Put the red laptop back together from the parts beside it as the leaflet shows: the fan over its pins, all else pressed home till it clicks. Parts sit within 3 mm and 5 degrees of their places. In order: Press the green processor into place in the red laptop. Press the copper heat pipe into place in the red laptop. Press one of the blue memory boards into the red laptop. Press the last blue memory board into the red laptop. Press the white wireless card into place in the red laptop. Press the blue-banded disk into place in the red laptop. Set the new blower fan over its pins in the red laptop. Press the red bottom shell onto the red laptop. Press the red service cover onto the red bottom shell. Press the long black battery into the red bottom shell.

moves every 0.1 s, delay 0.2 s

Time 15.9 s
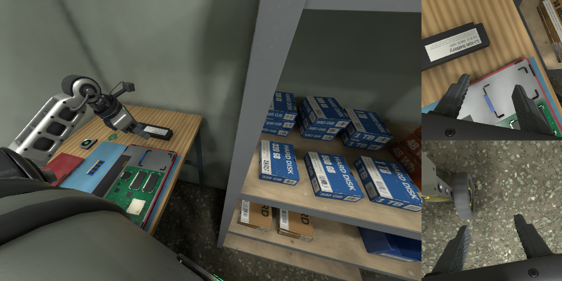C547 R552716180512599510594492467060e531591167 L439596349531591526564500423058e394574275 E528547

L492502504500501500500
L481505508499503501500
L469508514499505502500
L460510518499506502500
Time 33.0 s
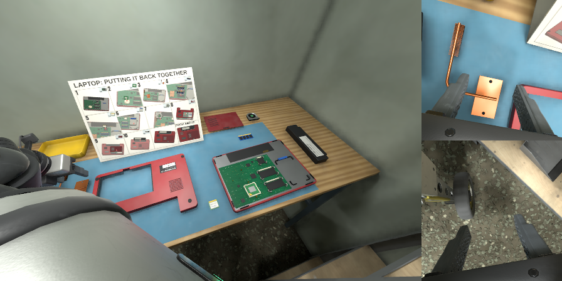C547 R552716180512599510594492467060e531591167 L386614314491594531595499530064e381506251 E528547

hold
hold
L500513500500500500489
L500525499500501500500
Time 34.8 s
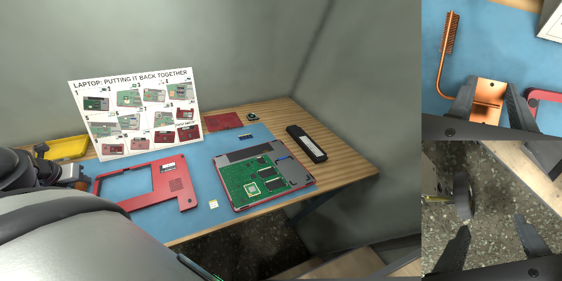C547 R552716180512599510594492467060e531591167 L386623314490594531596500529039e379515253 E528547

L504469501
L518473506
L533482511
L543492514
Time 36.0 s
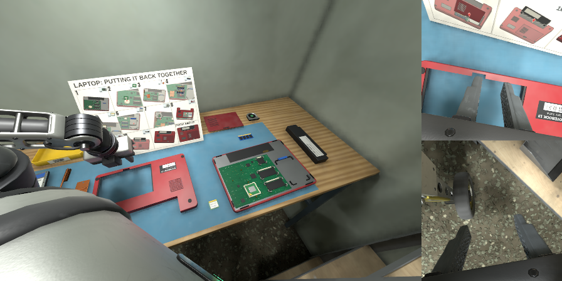C547 R552716180512599510594492467060e531591167 L430608326490594531595500530027e379522274 E528547

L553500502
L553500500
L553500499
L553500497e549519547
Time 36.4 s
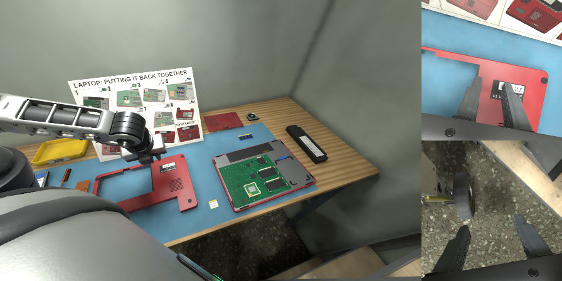C547 R552716180512599510594492467060e531591167 L453608328490594531595500530027e388532297 E528547

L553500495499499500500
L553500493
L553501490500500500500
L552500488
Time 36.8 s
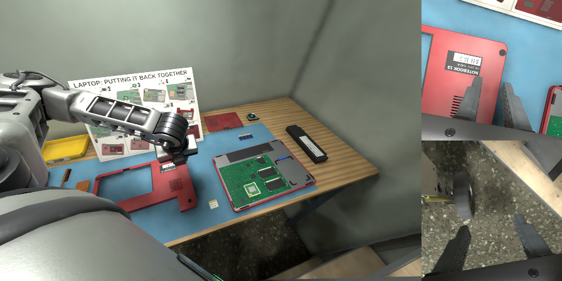C547 R552716180512599510594492467060e531591167 L476608326490595531595500531027e409541318 E528547

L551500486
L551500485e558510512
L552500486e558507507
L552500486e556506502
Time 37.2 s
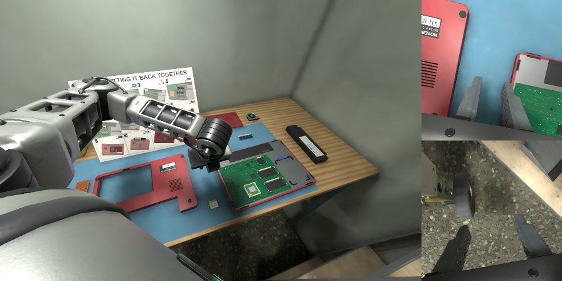C547 R552716180512599510594492467060e531591167 L499608321489594531595500531027e434549328 E528547

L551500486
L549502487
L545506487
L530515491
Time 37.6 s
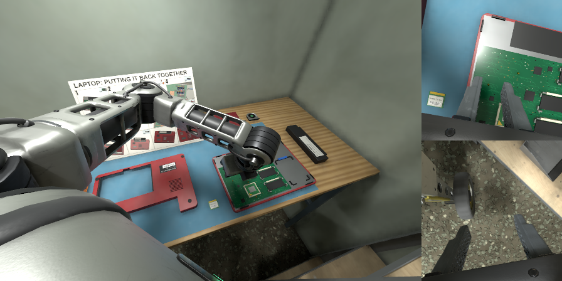C547 R552716180512599510594492467060e531591167 L521608315489594531595500531027e459552329 E528547

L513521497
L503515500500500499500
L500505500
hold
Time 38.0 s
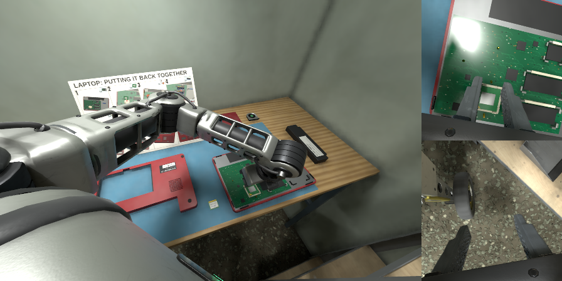C547 R552716180512599510594492467060e531591167 L532615311489594531595501531027e473556325 E528547

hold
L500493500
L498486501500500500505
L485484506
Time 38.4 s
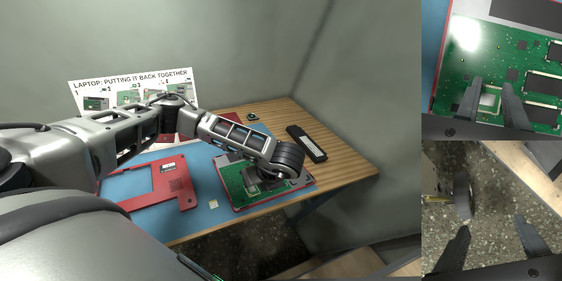C547 R552716180512599510594492467060e531591167 L532615311490595531595500531027e473556325 E528547

L471486511
L459491515
L453497516
L451500517
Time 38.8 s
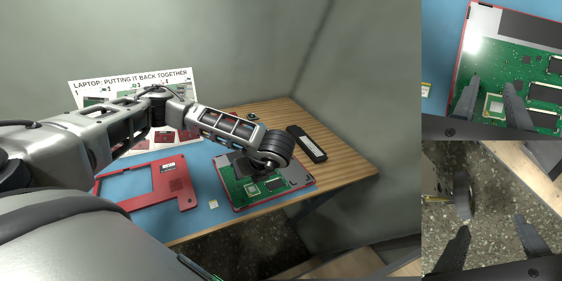C547 R552716180512599510594492467060e531591167 L524608315490595531595500531032e466553327 E528547

L450501518500500500505
L450500518e443486496
L450500517
L451500518
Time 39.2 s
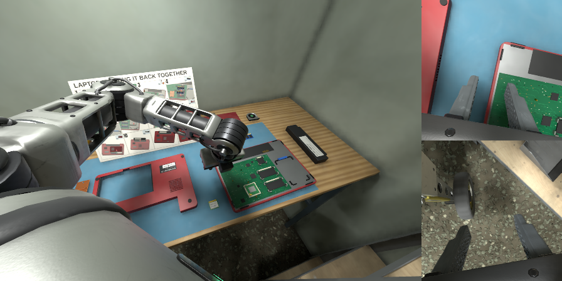C547 R552716180512599510594492467060e531591167 L502608322490595531595499531037e442550329 E528547

L450501518500500501505
L450500517
L451500517
L451500517
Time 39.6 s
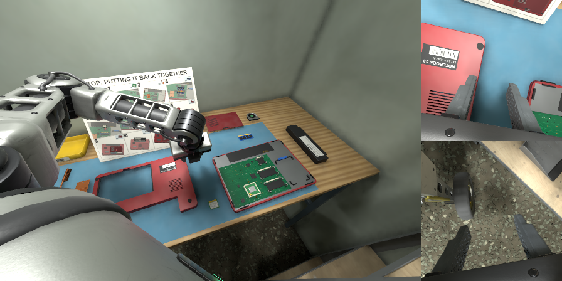C547 R552716180512599510594492467060e531591167 L480608330490595531595500531042e418544323 E528547

L450500515500501500505
L448500509
L448500504
L449500497
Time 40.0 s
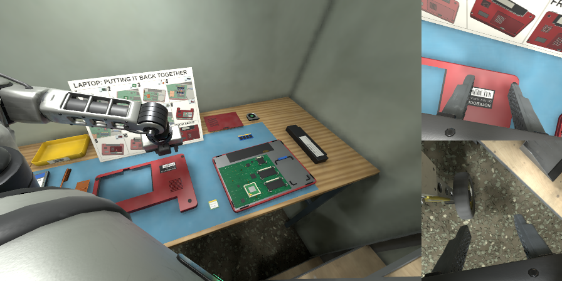C547 R552716180512599510594492467060e531591167 L458608337490595531595500530047e397537309 E528547

L449501490500500500505
L450501484e478479449
L451501481e484482448
L452500480
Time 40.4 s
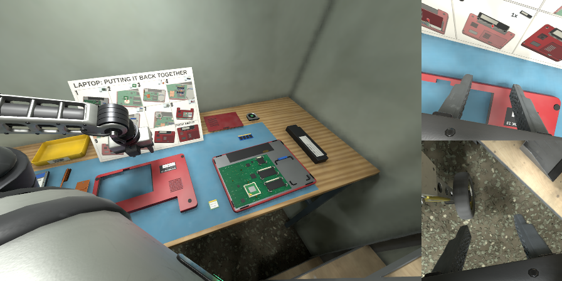C547 R552716180512599510594492467060e531591167 L435608335491595531595500530052e384528289 E528547

L452501479500500501505
L452501479
L451501479500500500503
L451501479
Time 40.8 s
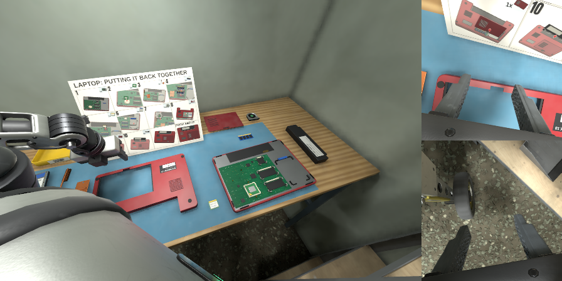C547 R552716180512599510594492467060e531591167 L414609326490594531595500530057e378519267 E528547

L453502479
L457509481
L464516485
L479512491
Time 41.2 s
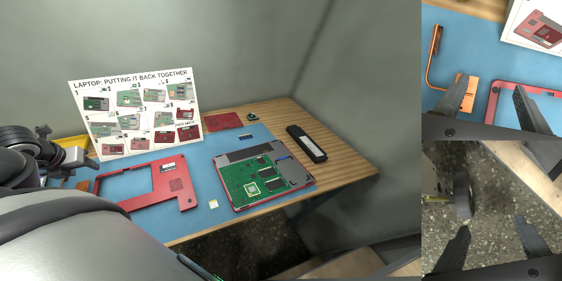C547 R552716180512599510594492467060e531591167 L393610317490594532595500530060e380509251 E528547

L493504497500500500504
hold
L501500500499500501500
L501500500499500501497
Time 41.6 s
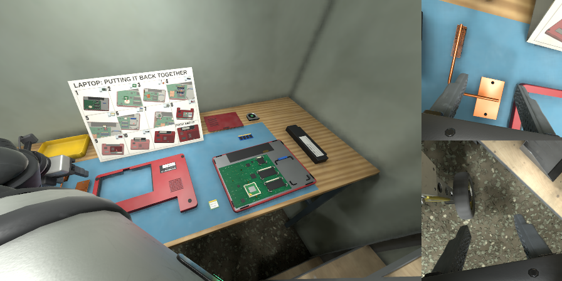C547 R552716180512599510594492467060e531591167 L386614314491594532595499530064e381507250 E528547

L500500501500500500500
hold
L500500500
hold
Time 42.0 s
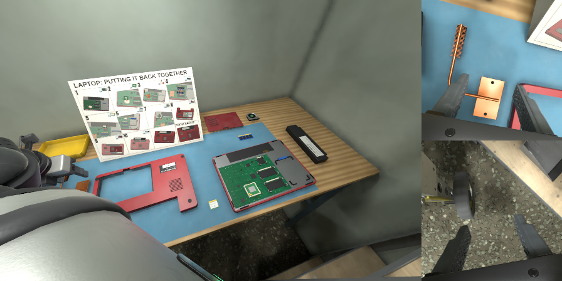C547 R552716180512599510594492467060e531591167 L386614314490595531595500530061e381507250 E528547

L501502500500500500489
L503513500
L504524499500501500500
L503522499
L501515500
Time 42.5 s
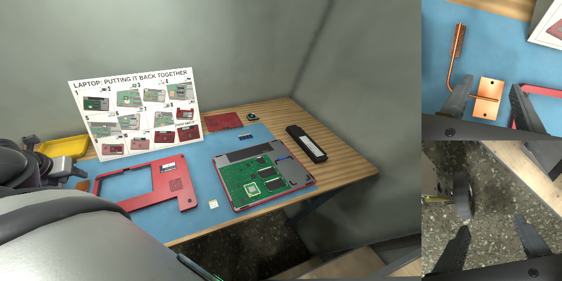C547 R552716180512599510594492467060e531591167 L386616314490595531595500530050e380509251 E528547

L500507500
hold
hold
L500500500500500500477
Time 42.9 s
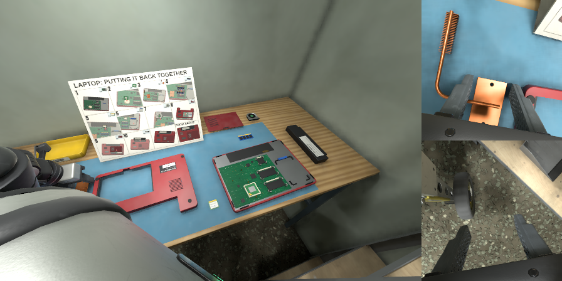C547 R552716180512599510594492467060e531591167 L387623313491595531596500529050e379515253 E528547

hold
hold
hold
hold
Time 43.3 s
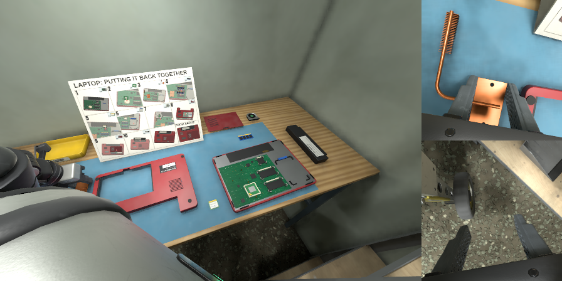C547 R552716180512599510594492467060e531591167 L387623313490595531596500529039e379515253 E528547

hold
L500487500
L500473500
L500468499
L500470500
L500482500
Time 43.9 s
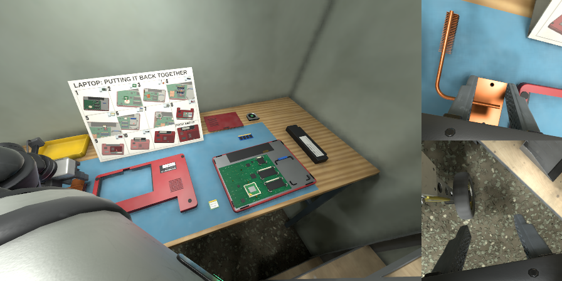C547 R552716180512599510594492467060e531591167 L387616313490595531596500529039e380510251 E528547

L500494500
hold
hold
L511500504
L524500508
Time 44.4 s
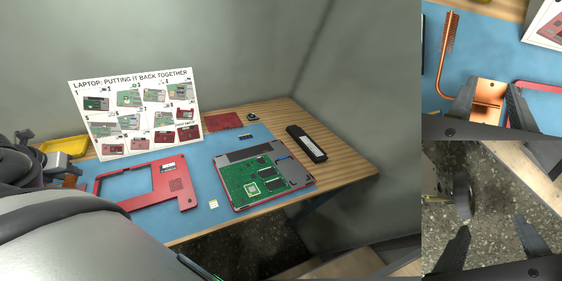C547 R552716180512599510594492467060e531591167 L387609313491595531596500529039e383503249 E528547

L537499512
L546499516500499500500
L551498518
L552498518
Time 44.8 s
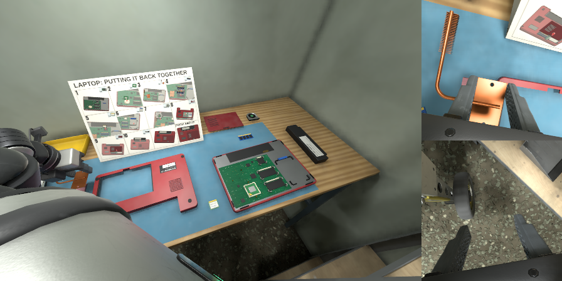C547 R552716180512599510594492467060e531591167 L394609315490595531596500529039e381508251 E528547

L552499516
L552499514
L552499512
L553500509
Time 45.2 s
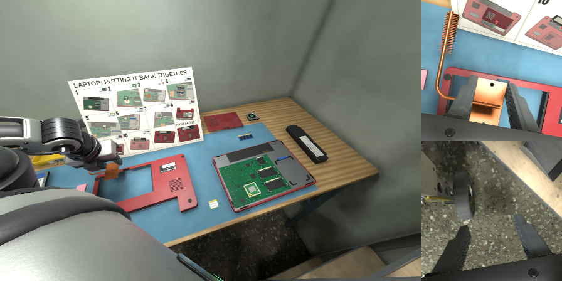C547 R552716180512599510594492467060e531591167 L419608324490595531595500530039e378518266 E528547

L554500506
L554500503
L554500500
L554500499
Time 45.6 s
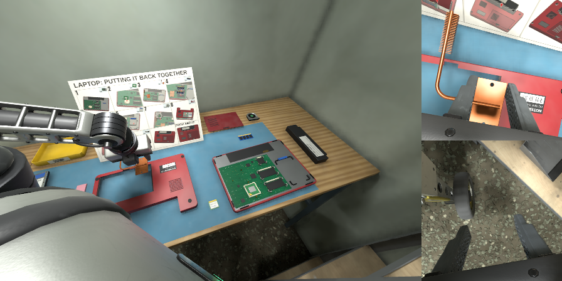C547 R552716180512599510594492467060e531591167 L439608328490594531595500530039e384529290 E528547

L554500498500499500500e547517550
L554500495
L554499493
L554500490
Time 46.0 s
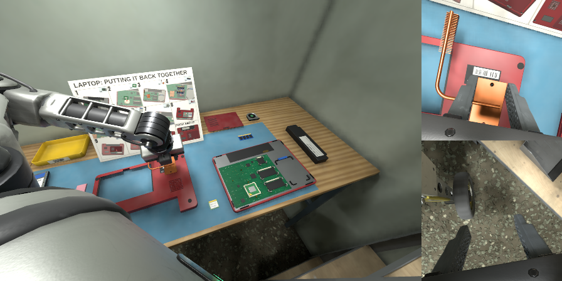C547 R552716180512599510594492467060e531591167 L466608327490595531595500531039e402539313 E528547

L553500488
L553500486500500499500
L552500485e558509513
L552500486
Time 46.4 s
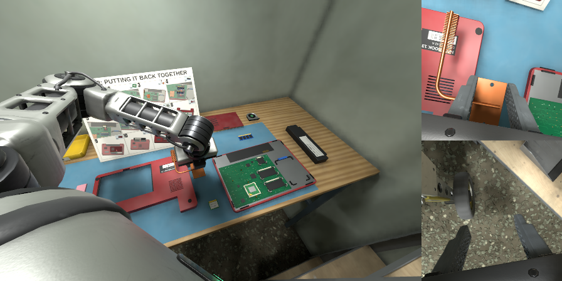C547 R552716180512599510594492467060e531591167 L489608323489594531595500531039e427546327 E528547

L553500486
L552500485
L550502486
L546506487
